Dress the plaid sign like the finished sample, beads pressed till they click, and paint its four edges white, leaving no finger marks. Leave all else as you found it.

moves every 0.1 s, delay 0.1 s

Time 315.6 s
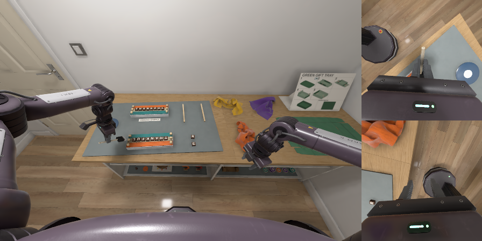C550 R587661311500600500532500405046e628562258 L399655340478595477428500570007e398552294 E501550

E535480
E557466
E564462
E549471
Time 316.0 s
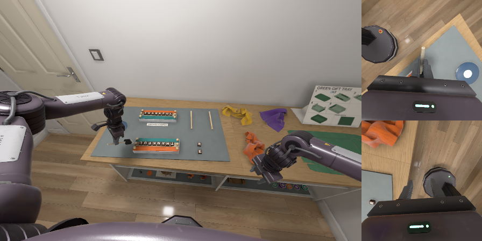C546 R596663300500600500520500402046e630563242 L413656351475595480437500578007e406554305 E507546

hold
hold
hold
hold
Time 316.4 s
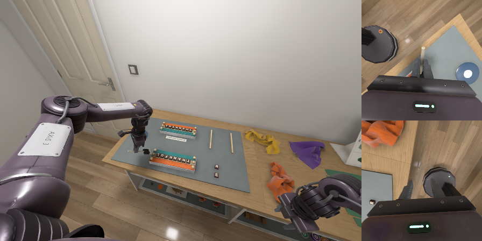C541 R606665283500600500504500400046e631565220 L434658363472595484451500587007e420556319 E517540

hold
hold
L500492499
L501485499500502499500e501490500
L509483498500509497500e502484500
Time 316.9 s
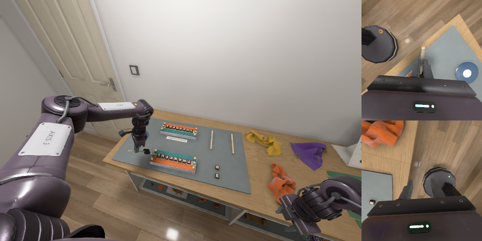C541 R606665282500600500503500400046e630565219 L435656363472595485451500587007e420555319 E517540

L520486497499519494500e500486499
L533493497499533490500e500489499
L544501497499543488500e501496500
L548505497501547489500
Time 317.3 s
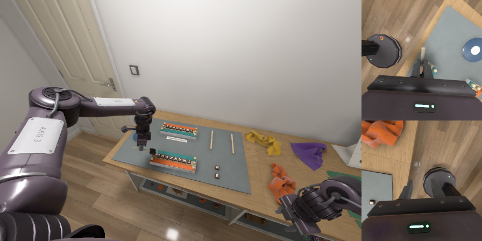C541 R606665282500600500503500400046e631565219 L446652363479597493488505599007e419548318 E517540

L549505497502548490500
L549504497504549491500
L548504497506549493500
L548504497508549495500e509504504
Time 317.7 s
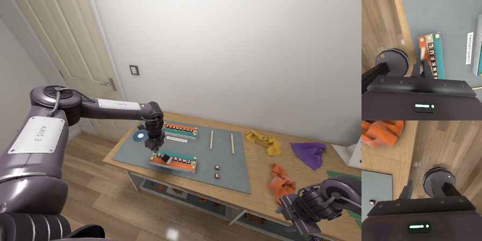C541 R606665282500600500503500400046e630565219 L468654362493599508559498581007e420548319 E517540

L548504497510549497500e510510505
L548504497512549499500e515505506
L548504497513548501500e516507506
L548503497515547503500e518508506
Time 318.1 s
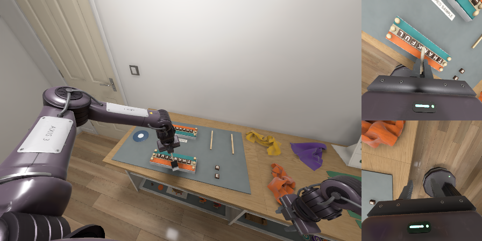C541 R606665282500600500503500400046e630565219 L490656361507597523598488518007e424549321 E517540

L548503496516547504500e524503507
L548503497518546506500e526503506
L548503497520545508500e528508506
L547503497522544510500e527512505
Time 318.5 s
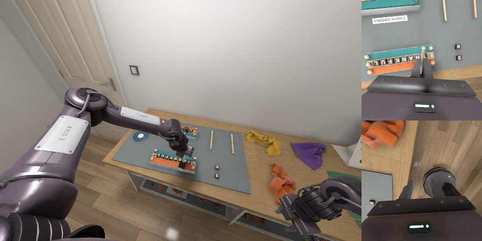C541 R606665282500600500503500400046e630565219 L511658360521590537586501448007e434551323 E517540

L547502497523543511500e529510503
L546503497525541513500e530514501
L546505497526540514500e531517500
Re500501502 L545510497526537515500e533522498
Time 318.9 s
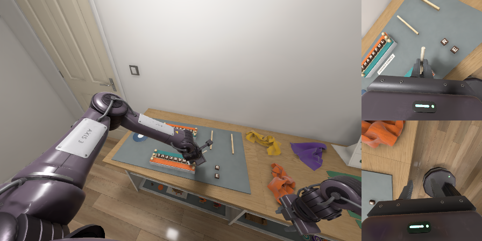C541 R606665282500600500503500400046e630565219 L533660359534579551535539415007e446556325 E517540

L541519497526533515500e534528495
L531532497520524512500e528537492
L519544498513515508500e518545489
L507539499507508504500e509540489
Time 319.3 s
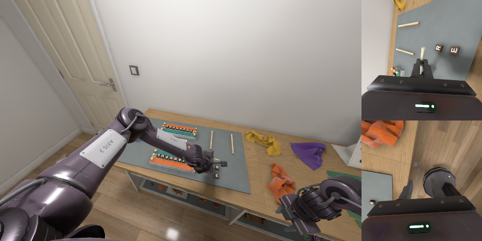C541 R606665282500600500503500400046e630565220 L549671358542569559488568428007e460568323 E517540

L500526499e502528491
L497512499e500515495
L497504499
hold
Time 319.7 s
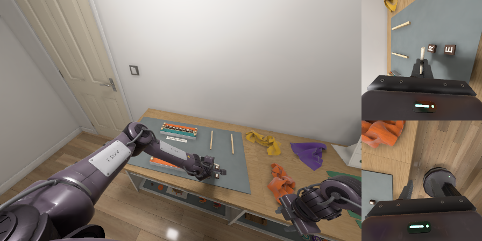C541 R606665282500600500503500400046e630565219 L551681358544567560484571431007e462581320 E517540

hold
hold
hold
L498499500
hold
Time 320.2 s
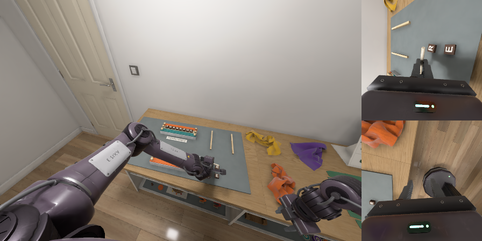C541 R606665282500600500503500400046e630565219 L550681358544568559484571431007e462581320 E517540

L498498500
hold
hold
hold
L492500501500501499500
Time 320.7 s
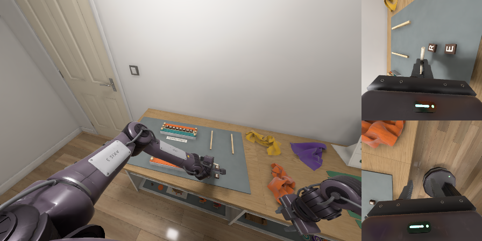C541 R606665282500600500503500400046e630565219 L550681358544568559484571431007e461581320 E517540

L487500503e487503501
L488499502500501499500e486505501
L491500498e490504500
L493499489
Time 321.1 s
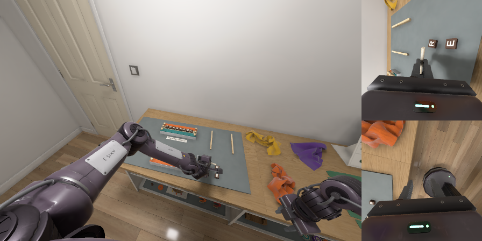C541 R606665282500600500503500400046e630565219 L547681359545567559484571431007e457581320 E517540

L493499478
L492500474
L493499474
L493499473
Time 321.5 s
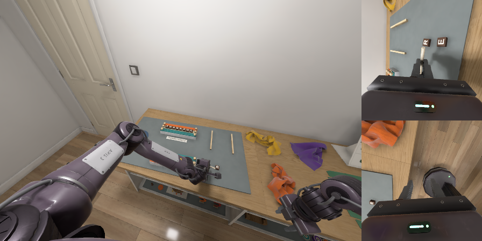C541 R606665282500600500503500400046e630565219 L544681351545567559484571431007e454581321 E517540

L492500474
L492500474
L493500474
L493499474
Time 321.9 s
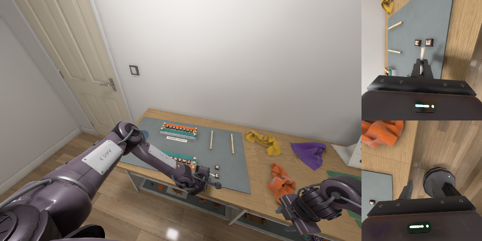C541 R606665282500600500503500400046e630565219 L541681340545567559484571431007e453581321 E517540

L494499475
L495500482
L498500489
L507499493
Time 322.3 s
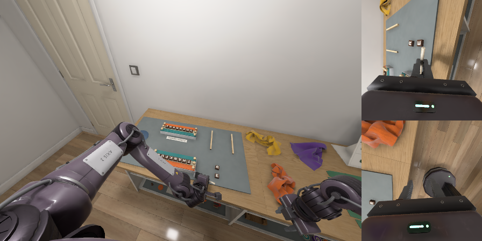C541 R606665282500600500503500400046e630565220 L539681330545567559484571431007e453582321 E517540

L514498494
L511491496
L502484498499500500500
L492480500496500503500
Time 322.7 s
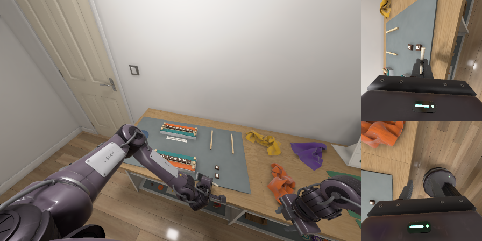C541 R606665282500600500503500400046e630565220 L543680328545567559484571431007e455583320 E517540

L486478501492500506500
L478483502487500510500
L471490502483500513500
L470493502483500513500
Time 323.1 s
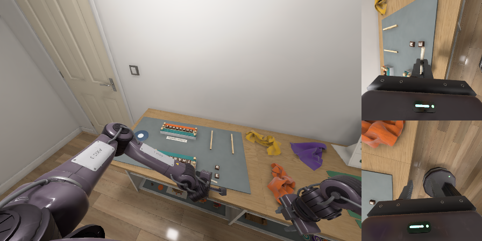C541 R606665282500600500503500400046e630565220 L538671328539577550478561424007e443582320 E517540

L474494502486500511500
L484497500491499507500e499500500
L494499499496499503500e502503499
hold
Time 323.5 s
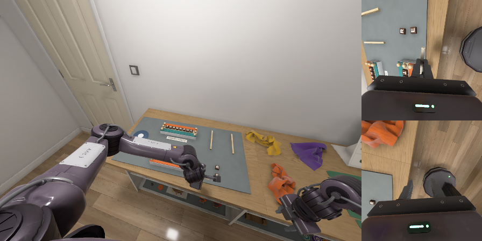C541 R606665282500600500503500400046e630565219 L528669329526591533470540413007e438582320 E517540

hold
hold
hold
L491500503498491497500
L482500507495480494500
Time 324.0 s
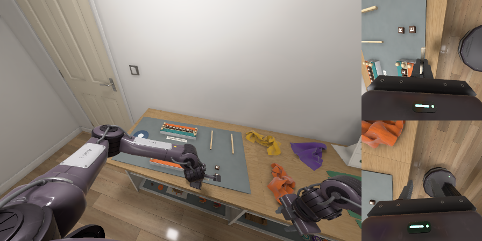C541 R606665282500600500503500400046e630565220 L528669329525591532470539413007e439583320 E517540

L473500512492469490500
L467501516490461487500
L464501517490457486500
L464501517490456487500
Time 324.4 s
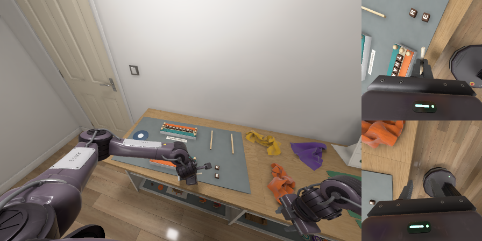C541 R606665282500600500503500400046e630565220 L517669334523592532516529406007e427585316 E517540

L465501517490456486500
L465501517490457486500
L465501517491457486500
L465501517491456486500
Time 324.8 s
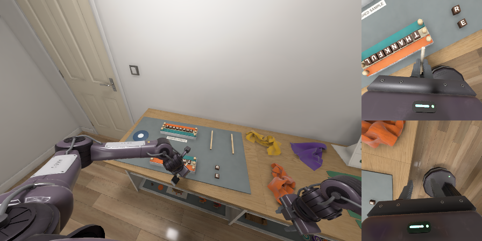C541 R606665282500600500503500400046e630565219 L502670342521592533576506435007e414587309 E517540

L464501517491456486500
L464501517491456486500
L464502516492456486500
L465502516492456486500
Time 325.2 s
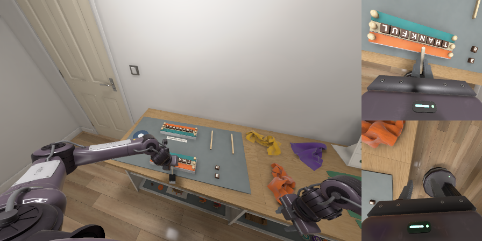C541 R606665282500600500503500400046e630565219 L487671350519593533598481498007e404587303 E517540

L465502517492456486500
L465502517492455486500e490496492
L465502517493456486500e491495493
L465502517494456486500
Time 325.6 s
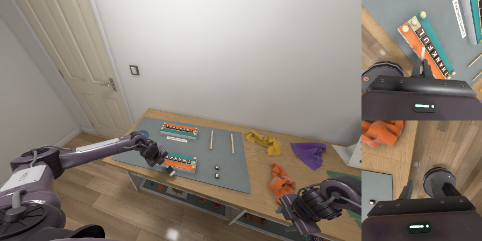C541 R606665282500600500503500400046e631565220 L472672358516593533571466561007e398585297 E517540

L465502516494456486500
L465501516493456486500
L465502517494455485500
L466504517494455485500
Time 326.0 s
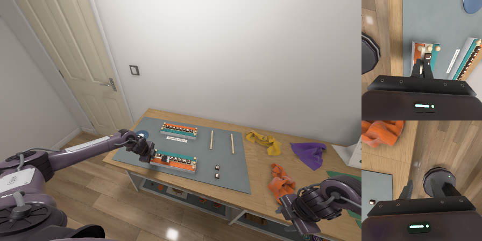C541 R606665282500600500503500400046e631565220 L456673366513593534509465593007e394584293 E517540

L465505517494456486500
L465507516495456486500
L465514516496455486500
L466521516496456486500
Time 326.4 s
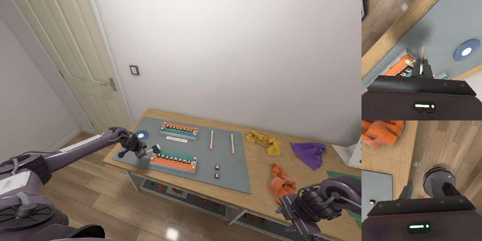C541 R606665282500600500503500400046e631565220 L441676374511593534441479578007e393586291 E517540

L470527514496461487500
L475529512497467489500
L485526506498480494500
L495521501500493498500
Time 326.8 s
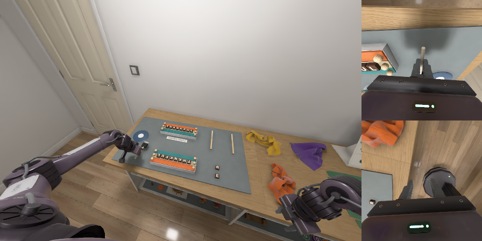C541 R606665282500600500503500400046e631565219 L427687380509594534405498530007e398593291 E517540

L500513499
L500507499501500500516
hold
L500500499
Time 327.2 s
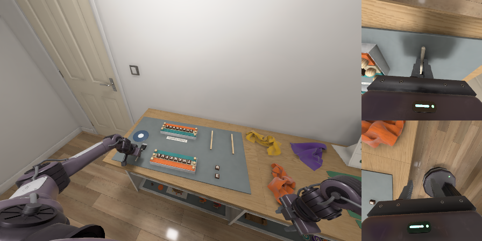C541 R606665282500600500503500400046e631565219 L426694381509593534403500524007e400596292 E517540

hold
hold
hold
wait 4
L501499498
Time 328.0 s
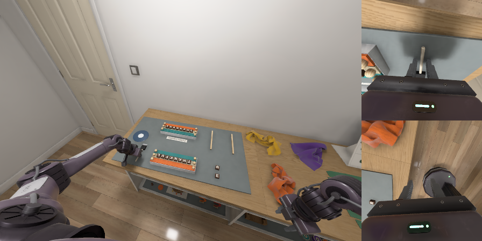C541 R606665282500600500503500400046e631565219 L426695381509593535403500524023e401596292 E517540

hold
L501499499
hold
hold
L500489499e497493503
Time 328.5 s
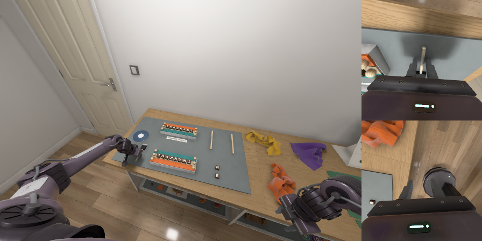C541 R606665282500600500503500400046e631565219 L426695381509593535403500524023e401596292 E517540

L500477498499500500500
L498462494495500502500
L497451488489500503518
L496446486485500504500
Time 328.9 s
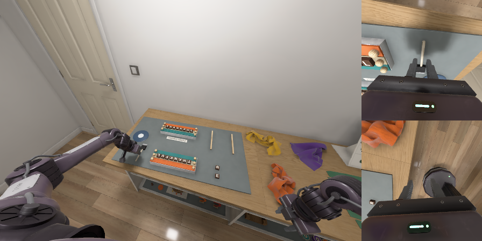C541 R606665282500600500503500400046e631565219 L426683379507595530403500524023e397591292 E517540

L496452484483500504537
L497470489488500502500
L499488494495500501500
hold
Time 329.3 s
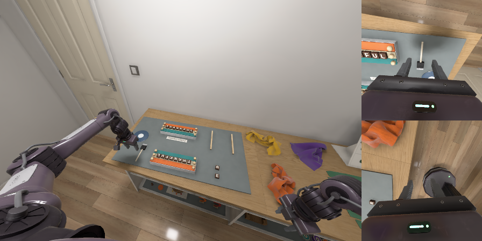C541 R606665282500600500503500400046e630565219 L424666375503599511403500524060e398585298 E517540

L500498498
hold
hold
hold
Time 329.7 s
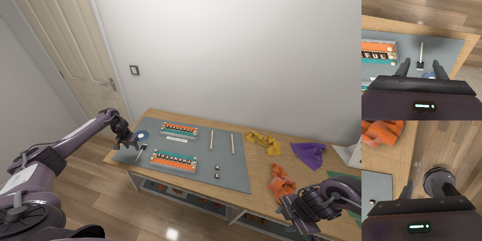C541 R606665282500600500503500400046e631565219 L424666374503599511403500524060e399585298 E517540

hold
hold
hold
hold
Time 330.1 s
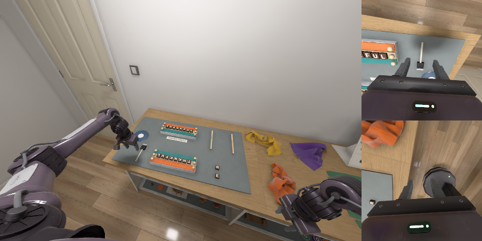C541 R606665282500600500503500400046e631565219 L424666374503599511403500524060e399585298 E517540

hold
hold
hold
hold
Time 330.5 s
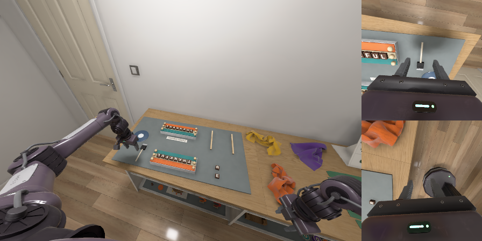C541 R606665282500600500503500400046e631565219 L425666374503599511403500524060e399585298 E517540

done
